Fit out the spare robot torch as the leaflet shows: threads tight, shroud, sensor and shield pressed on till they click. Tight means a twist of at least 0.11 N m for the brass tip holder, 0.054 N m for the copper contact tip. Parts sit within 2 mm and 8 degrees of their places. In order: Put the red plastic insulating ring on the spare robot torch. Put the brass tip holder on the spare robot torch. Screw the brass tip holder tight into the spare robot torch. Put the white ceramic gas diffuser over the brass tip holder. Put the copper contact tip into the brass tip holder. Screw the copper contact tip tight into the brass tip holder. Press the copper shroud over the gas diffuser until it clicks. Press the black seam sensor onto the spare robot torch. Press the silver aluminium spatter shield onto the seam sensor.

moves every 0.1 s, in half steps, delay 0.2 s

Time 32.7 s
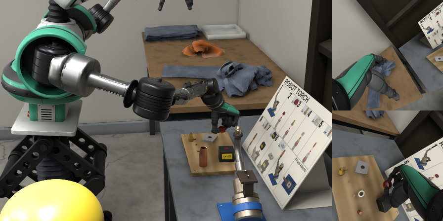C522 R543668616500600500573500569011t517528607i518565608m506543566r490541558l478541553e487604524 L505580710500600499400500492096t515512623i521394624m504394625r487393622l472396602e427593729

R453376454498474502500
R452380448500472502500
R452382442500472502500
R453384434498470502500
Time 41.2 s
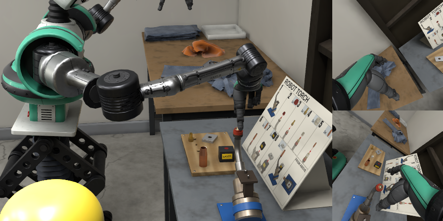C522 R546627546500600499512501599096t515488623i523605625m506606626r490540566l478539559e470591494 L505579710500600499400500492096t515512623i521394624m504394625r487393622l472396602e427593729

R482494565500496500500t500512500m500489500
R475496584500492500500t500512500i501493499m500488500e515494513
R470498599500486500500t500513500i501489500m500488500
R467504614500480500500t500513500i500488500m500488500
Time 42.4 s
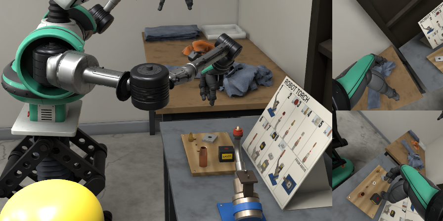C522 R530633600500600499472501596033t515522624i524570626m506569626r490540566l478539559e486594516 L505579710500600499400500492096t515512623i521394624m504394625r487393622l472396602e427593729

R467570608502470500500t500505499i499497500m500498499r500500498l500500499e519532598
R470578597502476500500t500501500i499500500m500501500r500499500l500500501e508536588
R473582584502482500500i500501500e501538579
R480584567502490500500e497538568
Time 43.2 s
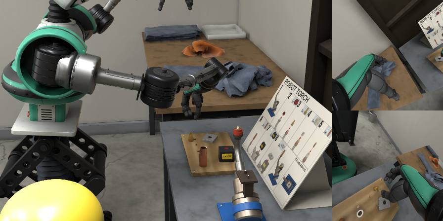C522 R518665639499600500442500582028t515525624i524569625m506569625r490540566l479539560e491607551 L505580710500600499400500492096t515512623i521394624m504394625r487393622l472396602e427593729

R498538502
R498526500
hold
hold
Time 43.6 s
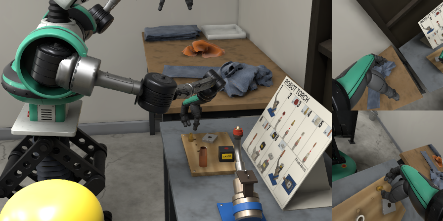C522 R518675640500600500442500582029t515525624i524569625m506569625r490540566l479539560e489612555 L505579710500600499400500492096t515512623i521394624m504394625r487393622l472396602e427593729

hold
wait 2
R500510500
R500522500
R500532502
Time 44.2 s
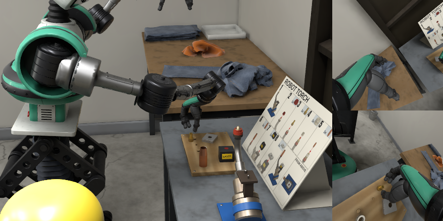C522 R518675640500600500442500582029t515525624i524569625m506569625r490540566l479539560e489613555 L505579710500600499400500492096t515512623i521394624m504394625r487393622l472396602e427593729

R500534502502500500500
R498534500
R498530500
R500522500
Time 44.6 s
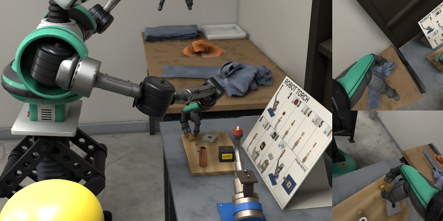C522 R518682640500600500443500582029t515525624i524569625m506569625r490540566l479539560e487615557 L505580710500600499400500492096t515512623i521394624m504394625r487393622l472396602e427593729

R500516500e499500506
hold
hold
hold
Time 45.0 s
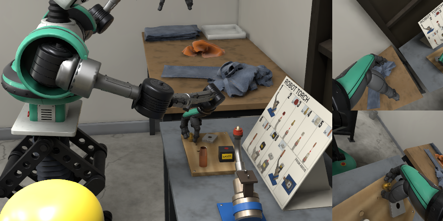C522 R518686640500600500443500582029t515525624i524569625m506569625r490540566l479539560e486617558 L505579710500600499400500492096t515512623i521394624m504394625r487393622l472396602e427593729

Rt500502500i500497500m500497500
Rt500504500i500495500m500495500
Rt500504500m500495500
Rt500504500i500495500m500495500
Rt500504500i500495500m500495500
Ri500495500m500495500
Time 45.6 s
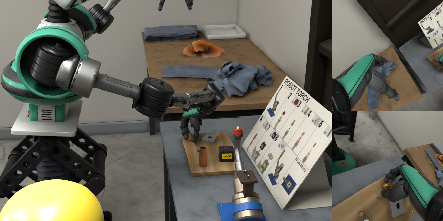C522 R518686640500600500443500582022t515528624i524565625m506565625r490540566l479539560e486617558 L505579710500600499400500492096t515512623i521394624m504394625r487393622l472396602e427593729

Rt500504500i500495500m500495500
Rt500499500i500499500m500495500
Rt500501500i500498500m500499500
Rt500506499i499497499m500498499r500500499l500500499
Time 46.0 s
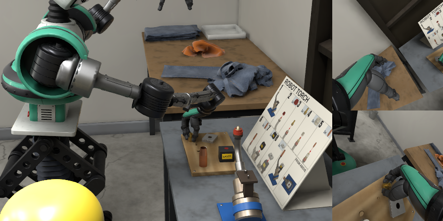C522 R518686640500600500443500582014t515531624i524560626m506559626r490540566l479539560e486617558 L505579710500600499400500492096t515512623i521394624m504394625r487393622l472396602e427593729

Rt501511497i499495498m500496497r500500497l500500497
Rl501500497
R500498500t501511497i499494498m500495498r500500497
R500486500r500500497l501501498
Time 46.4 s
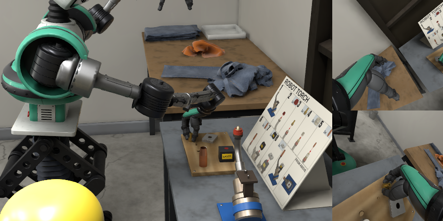C522 R518686640500600500443500582012t515532624i524559625m507558625r490540564l479539558e486617558 L505579710500600499400500492096t515512623i521394624m504394625r487393622l472396602e427593729

R500468500r500500497l500500498
R501448496r500500497l500500498
R504432489500502500500r500500497l500500498
R507414474500508500500
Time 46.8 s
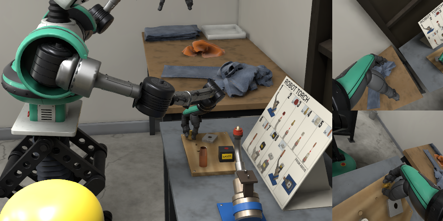C522 R518683640500600500443500582011t515532624i524559625m507558626r490540561l479540555e487616557 L505580710500600499400500492096t515512623i521394624m504394625r487393622l472396602e427593729

R513404459500512500500r500501498l500501498e516454436
R519400437500518502500m499494497r500501498l500501498e513450418
R522400423500522502500t501512496i499493498l500501498
R525408408500528502500t501513496m499493497r499501499
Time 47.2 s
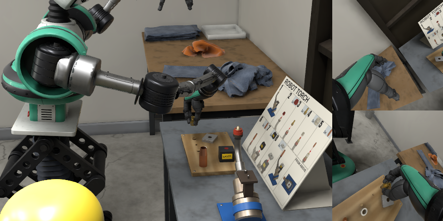C522 R520665634501600501447500585011t515532624i524559625m507558625r490540558l479541553e490609548 L505579710500600499400500492096t515512623i521394624m504394625r487393622l472396602e427593729

R530416401500530500500l500501499
R531426394498534500500r500501499e476462403
R532430390498534502500r500502499e470462408
R531438386498536502500e463468411
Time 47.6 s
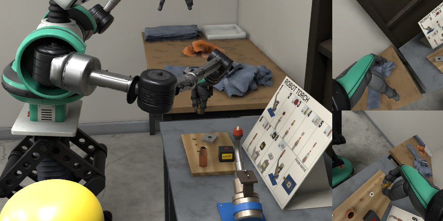C522 R525647616501600501465499594010t515533624i524558626m506557625r490541557l478542551e489601528 L505579710500600499400500492096t515512623i521394624m504394625r487393622l472396602e427593729

R533444384500536502500e458476418
R535448382500534500500e456476427
R534454380500530500500e455478435
R534462380498526500500
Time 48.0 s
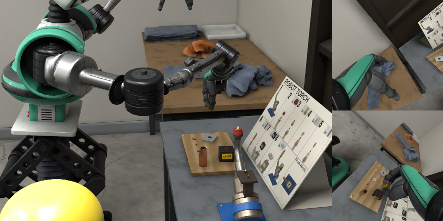C522 R532635593500600501490499599010t515533624i524558626m506557625r490543556l478542551e482595510 L505579710500600499400500492096t515512623i521394624m504394625r487393622l472396602e427593729

R534466380498524500500
R533472386498518500500
R529480395498512502500
R525488408
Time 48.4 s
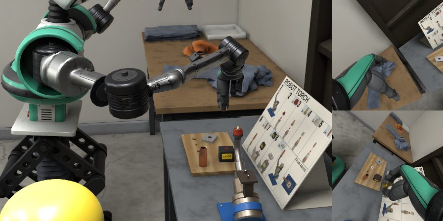C522 R538628572501600501506499600010t515533624i524558626m506557625r490543556l478542551e473591498 L505579710500600499400500492096t515512623i521394624m504394625r487393622l472396602e427593729

R524494420500502500500e490490490
R518502435
R515510450
R507518472
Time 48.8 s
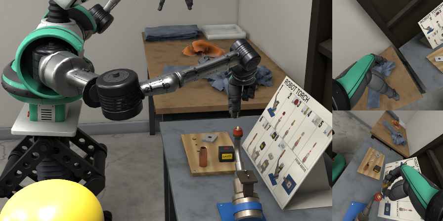C522 R544625551501600501512499599010t515533624i524558626m506557625r490543556l478542551e469590494 L505579710500600499400500492096t515512623i521394624m504394625r487393622l472396602e427593729

R502518489
R500512498
hold
hold
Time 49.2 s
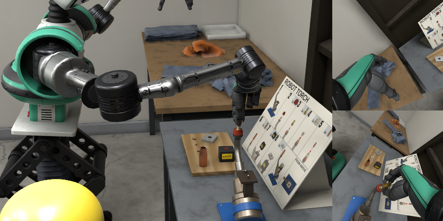C522 R546628546501600501512499599010t515533624i524558626m506557625r490543556l478542551e469591493 L505579710500600499400500492096t515512623i521394624m504394625r487393622l472396602e427593729

hold
R500500500500500502500i498492497
R500504500503500506500
R500506500
R500506500
R500504500
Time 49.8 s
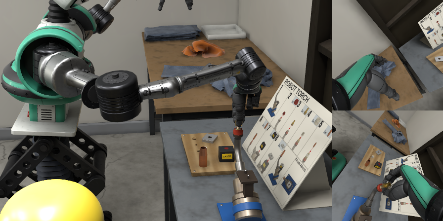C522 R546629546499600501512499599010t515532624i524558625m506557625r490543556l478542551e469591493 L505579710500600499400500492096t515512623i521394624m504394625r487393622l472396602e427593729

R498504500
hold
R500500500
hold
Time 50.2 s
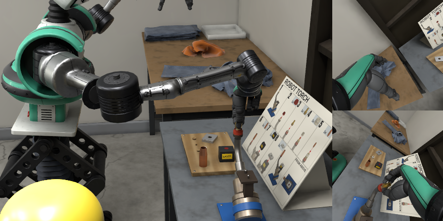C522 R546630546498600502512498599010t515532624i524558625m506557625r490543556l478542551e469592493 L505579710500600499400500492096t515512623i521394624m504394625r487393622l472396602e427593729

hold
R500500500500548500500
R500500500498596500500
R498500498500616498500t500514496i498493498m500496498
R500500500500608498500
